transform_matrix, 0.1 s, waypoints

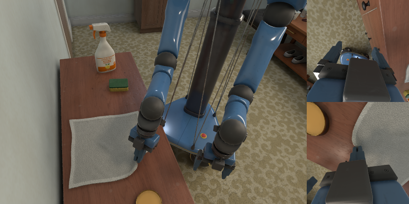R 742 -50 37, 31 -2 -95, -7 -100 0, 4. L 657 200 37, 7 0 -100, 20 -98 2, 94. Camera 1071 122 737, -63 -26 -73, -46 89 8
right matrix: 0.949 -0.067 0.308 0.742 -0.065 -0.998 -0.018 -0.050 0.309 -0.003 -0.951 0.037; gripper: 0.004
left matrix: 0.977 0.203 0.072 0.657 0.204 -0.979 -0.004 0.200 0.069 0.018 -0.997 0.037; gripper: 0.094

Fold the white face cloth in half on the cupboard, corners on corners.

right matrix: 0.949 -0.061 0.309 0.702 -0.058 -0.998 -0.019 -0.103 0.310 0.000 -0.951 0.094; gripper: 0.000
left matrix: 0.977 0.200 0.073 0.657 0.201 -0.980 -0.006 0.200 0.070 0.020 -0.997 0.037
